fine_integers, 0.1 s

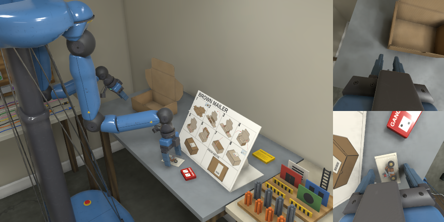R 327 -445 817, 4 -13 -99, -96 -29 0, 84. L 428 114 906, 54 1 -84, 2 -100 0, 30. Base. Camera -478 -1474 1803, 53 69 -49, 77 -63 -6
32741,-44549,81699,24554,-18140,1656,8383,42837,11383,90639,-30115,-285,-8754,3016,0,0,0

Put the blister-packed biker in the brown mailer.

32753,-44557,81731,24559,-18131,1673,7983,42841,11381,90631,-30117,-287,-8755,3016,15,-4,0
